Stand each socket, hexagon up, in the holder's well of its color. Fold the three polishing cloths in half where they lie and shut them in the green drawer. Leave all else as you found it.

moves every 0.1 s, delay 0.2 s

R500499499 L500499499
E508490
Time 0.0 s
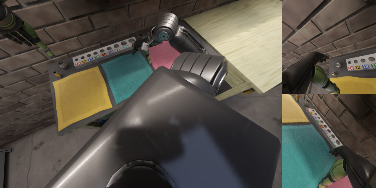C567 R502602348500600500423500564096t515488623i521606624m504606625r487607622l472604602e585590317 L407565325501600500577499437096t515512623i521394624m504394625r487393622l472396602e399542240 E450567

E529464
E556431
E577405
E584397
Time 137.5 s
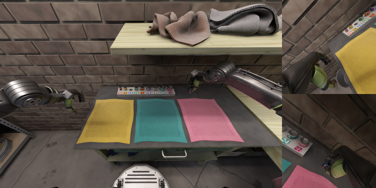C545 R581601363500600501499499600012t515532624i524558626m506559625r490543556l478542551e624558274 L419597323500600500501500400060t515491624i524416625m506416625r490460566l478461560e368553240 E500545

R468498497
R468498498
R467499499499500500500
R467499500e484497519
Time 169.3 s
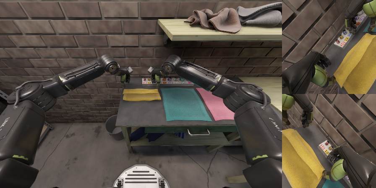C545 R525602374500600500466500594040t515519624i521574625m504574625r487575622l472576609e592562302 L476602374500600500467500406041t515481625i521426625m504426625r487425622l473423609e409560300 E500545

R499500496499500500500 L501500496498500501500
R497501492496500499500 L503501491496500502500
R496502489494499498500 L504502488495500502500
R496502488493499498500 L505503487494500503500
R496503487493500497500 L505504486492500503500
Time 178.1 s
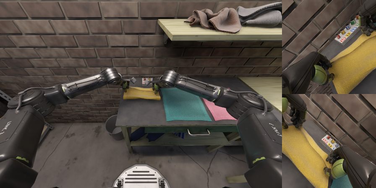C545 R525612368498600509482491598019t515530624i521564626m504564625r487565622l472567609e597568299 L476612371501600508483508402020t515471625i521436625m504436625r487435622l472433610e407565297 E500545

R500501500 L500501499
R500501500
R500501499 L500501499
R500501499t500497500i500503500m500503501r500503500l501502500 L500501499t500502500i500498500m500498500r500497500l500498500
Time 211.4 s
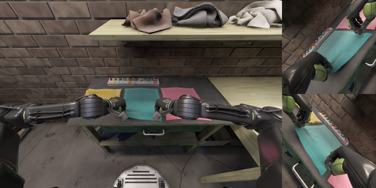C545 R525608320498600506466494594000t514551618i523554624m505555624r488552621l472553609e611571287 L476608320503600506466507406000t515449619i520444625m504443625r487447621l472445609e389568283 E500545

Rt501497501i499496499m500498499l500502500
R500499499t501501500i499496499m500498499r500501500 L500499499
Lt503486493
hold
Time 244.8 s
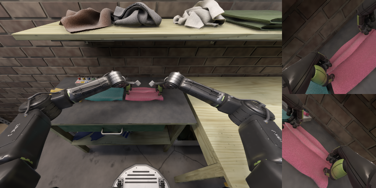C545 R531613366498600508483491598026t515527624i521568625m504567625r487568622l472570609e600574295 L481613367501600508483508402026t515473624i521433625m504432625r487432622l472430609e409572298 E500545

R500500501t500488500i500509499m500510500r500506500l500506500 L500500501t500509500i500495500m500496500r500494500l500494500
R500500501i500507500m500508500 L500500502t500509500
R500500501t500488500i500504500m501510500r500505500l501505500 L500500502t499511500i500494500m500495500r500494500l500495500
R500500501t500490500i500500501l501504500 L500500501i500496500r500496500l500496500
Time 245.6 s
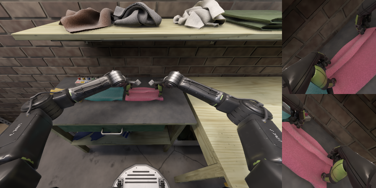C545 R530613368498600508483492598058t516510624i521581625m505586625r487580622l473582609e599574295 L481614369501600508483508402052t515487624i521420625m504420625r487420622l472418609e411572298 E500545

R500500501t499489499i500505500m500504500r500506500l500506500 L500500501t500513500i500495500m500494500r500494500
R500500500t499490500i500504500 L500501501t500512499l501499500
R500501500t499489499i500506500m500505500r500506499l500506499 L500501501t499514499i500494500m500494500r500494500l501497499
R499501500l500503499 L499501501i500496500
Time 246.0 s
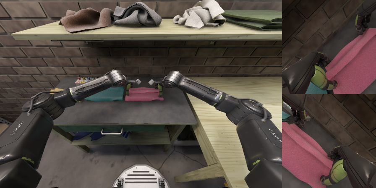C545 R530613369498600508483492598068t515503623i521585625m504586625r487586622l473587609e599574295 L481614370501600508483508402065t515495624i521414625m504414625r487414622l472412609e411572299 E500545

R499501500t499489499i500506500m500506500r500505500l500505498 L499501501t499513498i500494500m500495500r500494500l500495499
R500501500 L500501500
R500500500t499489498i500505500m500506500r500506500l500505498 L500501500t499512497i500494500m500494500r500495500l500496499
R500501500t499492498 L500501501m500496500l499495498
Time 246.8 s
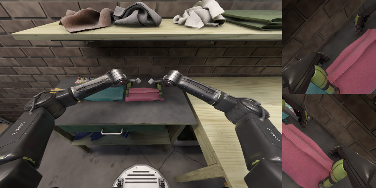C545 R530613370498600508483492598093t515490623i521598625m504598625r487599622l472598606e597574296 L481614373501600508483508402095t515512622i521402626m504402625r487402622l472403606e413571299 E500545

Rt500499500 Lt500498501
Rt500501500 Lt501497501
Lt501496502
R500498499t500502500 L500497499t501495502
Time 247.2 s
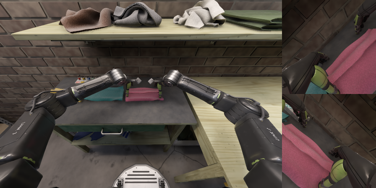C545 R530613371498600508483492598096t515489623i521600625m504601625r487601622l473599605e597574296 L481614373501600508483508402096t514514622i521400626m504400625r487400622l473403606e413571300 E500545

R500493499t500503501 L500491500t501493502
R500488500 L500486500t501493502
R500485500t500503501 L500483499
R500485498 L500484497500500500500t500499500
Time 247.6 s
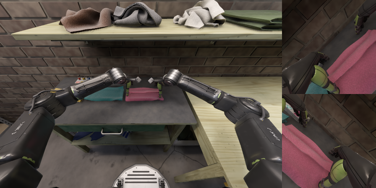C545 R530612370498600508483492598095t515491623i521600625m504601625r487601622l473599605e597574297 L481612373501600508483508402094t515509624i521400626m504400625r487400622l473403606e413571300 E500545

R500486495499499499500 L500488492498501500500
R499489491498499499500 L501492487497501500500
R498493487496499499500 L501495483496502501500
R498497483495498499500 L501497480495502501500
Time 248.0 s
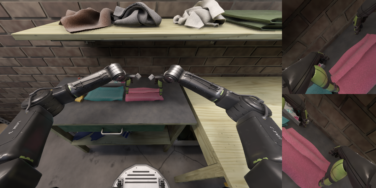C545 R530606369499600507482493598093t515493624i521600625m504601625r487601622l473599605e597571297 L481606371501600506483506402092t515506624i521400626m504400625r487400622l472403606e412568300 E500545

R498498481495497499500 L501498478495502501500
R498498480494498499500 L502498478495502501500
R498497480494498499500 L502498478495502501500e496494499
R498498481494498499500 L501498478494502501500e498494500
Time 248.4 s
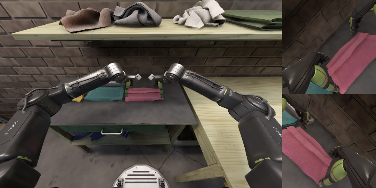C545 R529605362500600500479500598093t515493624i521600625m504601625r487601622l473599605e599570297 L482605362500600499480499402092t515506624i521400626m504400625r487400622l472403606e410568299 E500545

R498498482494498499500 L501498479494502501500
R498500484495498499500 L501500481495502501500
R499503488497498499500 L501501484496501501500
R499508492498499499500 L501505488
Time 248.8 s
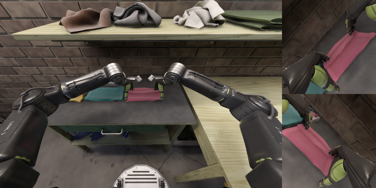C545 R529605354502600491477509597093t515493624i521600625m504601625r487601622l473599605e599569296 L483605353498600491477491403092t515506624i521400626m504400625r487400622l473403606e409566299 E500545

R500511495 L501510493
R499512497 L500514496
R500512497e501504498 L500514497
R500509498e501501499 L500510498
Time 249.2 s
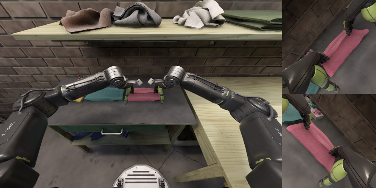C545 R529609351503599489475512596093t515493624i521600625m504601625r487601622l473599605e600571296 L483609349498599488476488404092t515506624i521400626m504400625r487400622l473403606e408568298 E500545

R500503499 L500504498
hold
Rr501500500
Rm501499501
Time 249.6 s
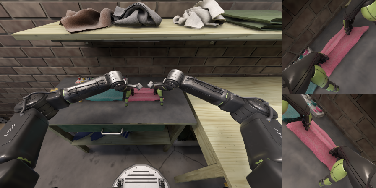C545 R529612351503599489475511596093t515493624i521600625m504601625r487601622l473599605e600572295 L483612348498599489476488404092t515506624i521400626m504399625r487400622l473403606e408570297 E500545

hold
Li499500500
R500499499 L500498500m501501501
R500498499
R500498502i499500500r500500499 L500498502
R499499505 L500499505
R499499507 L500499507
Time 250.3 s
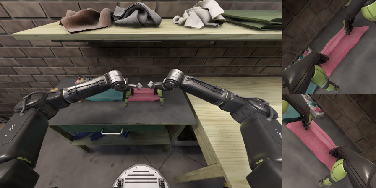C545 R529612351503599489475511596092t515493624i521600625m505600626r488601622l473599605e600572295 L483612349498599489476488404091t515506624i521400626m504400626r487400622l472403606e408570297 E500545

R500499507m499501499r500501500 L500499507m500499499
R500499507i501500500m499502499 L500499507
R500499507 L500499506
R500499506m500502500 L499499506m499498500
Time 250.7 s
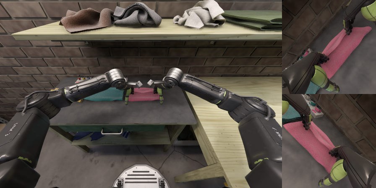C545 R528612354503599489475512596092t515493624i521600625m504599625r488601621l473599605e599571296 L483612352498599488476488404091t515506624i520400626m505401625r487400622l472403606e409570298 E500545

R500499506m500502500 L500499506
R500498506 L500499507
R500499507 L500499507i501500500
R500499507 L500499506
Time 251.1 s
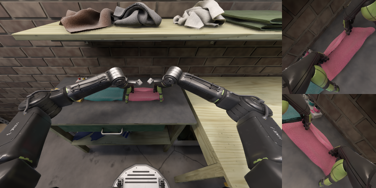C545 R528612357503599489475512596092t515493624i521600626m504600625r488601621l473599605e597571297 L483612355498599488476488404092t515506624i520400626m504400625r487400622l472403606e410569299 E500545

R500499506 L500499506m500499500
R500499506 L499499506
R500499506 L499499507
R500499507 L500499507
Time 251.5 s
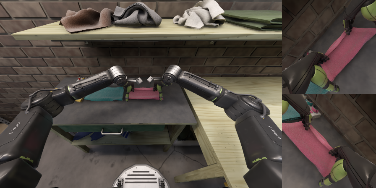C545 R529612360503599489475512596092t515493624i521600626m504600625r488601621l473599605e596571298 L483612358498599488476488404092t515506624i521400626m504399625r487400622l472403606e412569299 E500545

R500499506 L501499506
R500499503
hold
L499499499
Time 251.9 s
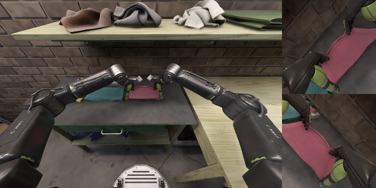C545 R529612363503599489475512596092t515493624i521600626m504601625r488601621l473599605e595571299 L483612361498599488476488404092t515506624i521400626m504399625r487400622l472403606e413569300 E500545

Rm500501501
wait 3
L499500499
Rm500500499
hold
Lm500501500
hold
R500498500499500500500 L500499500499501501500
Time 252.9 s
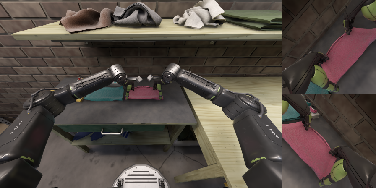C545 R528612363503599489475512596092t515493624i521600625m504601625r488601621l473599605e595571299 L483612361498599489476488404092t515506624i521400626m504399625r487400622l472403606e413569300 E500545

R500497502498499500500 L500498501498501501500
R500496503498499500500 L500497502497501501500
R499496503497499500500 L500496503497501501500i499499500
R500496503497499499500 L500495504497502501500
R500495503497498499500 L500495504497502501500m500499500
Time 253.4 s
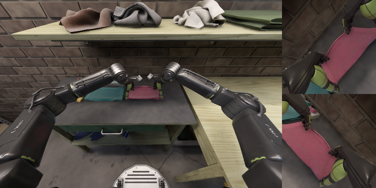C545 R529611364504599486474514596092t515493624i521600625m504601625r488601621l473599605e593570300 L483612361496599485475485404091t515506624i521400626m504400625r487400622l472403606e415568301 E500545

R500495505496499499500 L500495505497501501500
R500494507496499499500 L500494507496501501500i500501500
R500494509496500499500 L500494509496500501500
R500493509497500499500 L500493509497500501500
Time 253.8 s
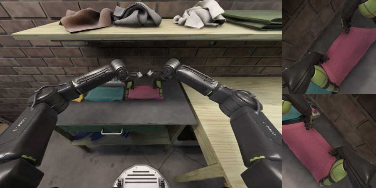C545 R529609366505598480473520594092t515493624i521600625m504601625r488601621l473599605e590568302 L483610364494598480473479406092t515506624i521399626m504400625r487400622l472403606e418566303 E500545

R500492508 L500492507
R499491505 L500491506
R499490502 L500490503
R500489500 L500489500501500500500
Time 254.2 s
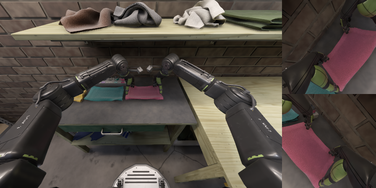C545 R529607369506597477473524593092t515493624i521600625m504601625r488601621l473599605e586566304 L483608367493597476473475407092t515506624i521400626m504400625r487400622l472403606e421564304 E500545

R500490499501500500500 L500490498e497493499
R500491498 L500491497501500500500
R500493498 L499493498
hold
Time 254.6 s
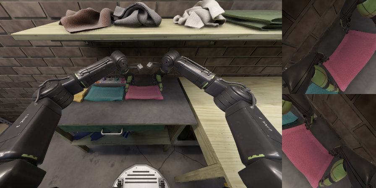C545 R529603370506597477473524593092t515493624i521600625m504601625r488601621l473599605e586564304 L483604368493597477473476407092t515506624i521400626m504400625r487400622l472403606e422562305 E500545

R500498499 L500498499
hold
hold
L500499499
R500499498
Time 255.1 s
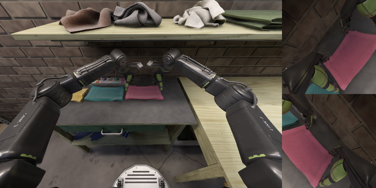C545 R529601370506597478473523593092t515493624i521600625m504601625r488601621l473599605e586564304 L483602367493597478473476407092t515506624i521400626m504400625r487400622l472403606e421561305 E500545

R500500494501500501500 L499500495501500500500
R501501490 L499501490502500499500
R501502487502500500500e511500495 L498502487
R501503486e510501495 L498502487501500499500
R502503485501500500500 L498503486501500500500
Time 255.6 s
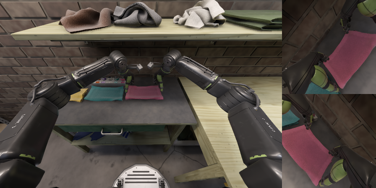C545 R529602367506598480473521594092t515493624i521600625m504601625r488601621l473599605e589564303 L482603364494598479473479406092t515506624i521400626m504400625r487400622l472403606e418562304 E500545

R501504484501500501500 L498504485502499500500
R502504483502500501500 L498504484502499499500
R502503483 L498503484502500499500
R501504483501500500500 L499504485
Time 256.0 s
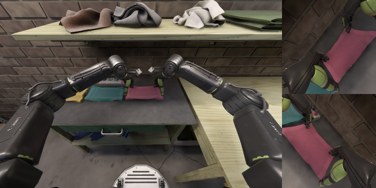C545 R529604361505598481472519594092t515493624i521600625m504601625r488601621l473599605e593566301 L482605359494598482473481406092t515506624i521400626m504400625r487400622l472403606e415564302 E500545

R501504484501500500500 L499506487501500500500
R501507488501500500500 L499508491
R500510493 L499510495
R499511496 L500510497
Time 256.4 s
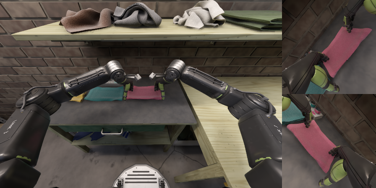C545 R530606355505599484473517595092t515493624i521600625m504601625r488601621l473599605e598568298 L481607354495599484473483405092t515506624i521400626m504400625r487400622l472403606e411566300 E500545

R500510497 L500509497
R500505497 L500505497
hold
Rm500499500
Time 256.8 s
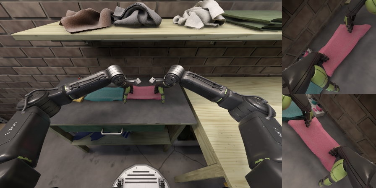C545 R530611353505599484473517595093t515493624i521600625m504601625r488601621l473599605e599571296 L481612353495599484473483405092t515506624i521400626m504399625r487400622l472403606e410568299 E500545

Lm500501500
Li501500500
R500499497m500499501 L500500497
R500499495 L500499495
R500499494 L499499493m500502500
R500499493 L499499492
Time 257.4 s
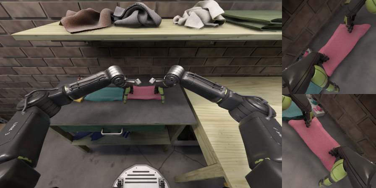C545 R530611353505599484472517595093t515493624i521600625m504601625r488601621l473599605e599571296 L481612352495599484473483405092t515506624i521400625m504399625r487400622l472403606e410569298 E500545

R500500492 L500500493
R500500492 L500499493
R500499493 L500499492m500501501
R499499492m500498500 L500499492
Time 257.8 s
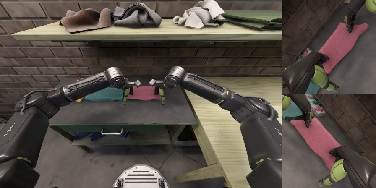C545 R530611350505599484473517595093t515493624i521600625m504601626r488601621l473599605e601571295 L481612350495599484473483405092t515506624i521399625m504400625r487400622l472403606e408569298 E500545

R499499492 L500499492
R500499493 L500499493i499501500
L500500495
R500500498 Lm501502500
